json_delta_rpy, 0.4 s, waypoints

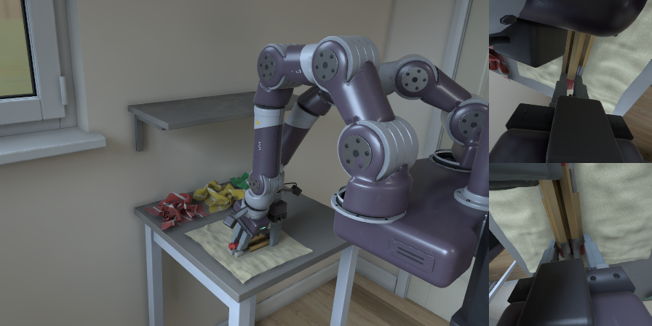R 436 52 796, 0 0 -100, 100 -4 0, 50. L 430 162 822, 37 -2 -93, -93 4 -37, 16. Base. Camera -284 803 1407, 70 -63 -35, -66 -75 5

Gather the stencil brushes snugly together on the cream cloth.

{"right": {"position": {"x": -0.1, "y": 0.1, "z": 0.0}, "rotation": {"roll": -0.1, "pitch": 0.0, "yaw": 0.0}, "grip": 0.51}, "left": {"position": {"x": -0.5, "y": 0.0, "z": -1.6}, "grip": 0.10}, "base": {"forward": -0.1, "left": -0.1, "turn_left": 0.0}}
